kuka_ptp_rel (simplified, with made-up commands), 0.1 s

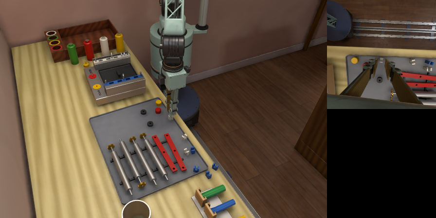R joints 8 36 110 0 33 -111, 739 -100 75, 0 0 -100, 97 23 0, 28. Torso joints 34. Base. Camera 1701 -249 980, -73 8 -68, 11 99 0

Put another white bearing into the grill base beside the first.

PTP_REL {A1 0.00, A2 0.38, A3 0.09, A4 0.00, A5 -0.45, A6 0.00}
